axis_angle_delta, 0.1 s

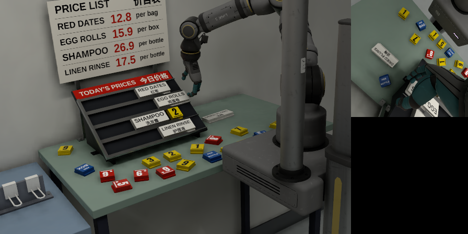R 521 60 150, 73 -2 -68, -68 1 -73, 50, tips 13 8 104, 18 70 106, 3 70 105. Base. Camera -725 858 574, 81 -48 -34, -53 -85 -7

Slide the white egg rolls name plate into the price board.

position: 0.8 0.8 -0.5; rotation: -0.02 -1.00 -0.01 2.2; gripper: 5.0; thumb: 0.0 0.0 0.0; index: 0.0 0.0 0.0; middle: 0.0 0.0 0.0
base: 0.0 0.0 0.0
